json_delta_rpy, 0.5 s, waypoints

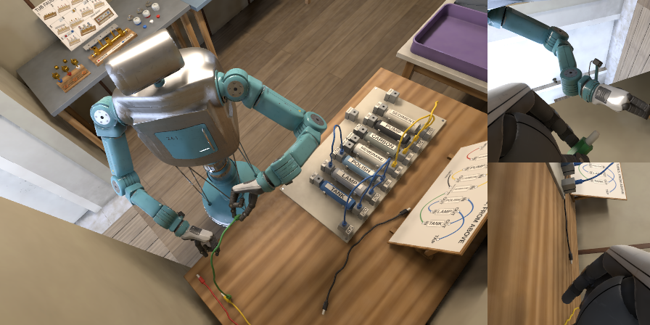R 527 26 84, 63 10 -77, 9 98 20, 17, tips 15 24 124, 15 70 125, 6 43 74. L 469 185 309, 72 -45 -53, 53 85 0, 3, tips 16 -33 124, 16 -58 125, 6 -45 63. Base. Camera 751 349 1147, -48 -13 -87, 9 98 -20

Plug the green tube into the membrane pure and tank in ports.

{"right": {"position": {"x": 0.0, "y": -0.1, "z": 0.1}, "thumb": {"thumb_x": 0.6, "thumb_y": -0.9, "thumb_z": 0.4}, "index": {"index_x": -0.1, "index_y": -0.6, "index_z": -0.1}, "middle": {"middle_x": -0.1, "middle_y": 0.2, "middle_z": 0.3}}, "left": {"position": {"x": -0.5, "y": 1.3, "z": 0.0}, "grip": 0.00, "thumb": {"thumb_x": 2.2, "thumb_y": -16.0, "thumb_z": -5.1}, "index": {"index_x": 2.2, "index_y": 15.3, "index_z": -5.7}}}
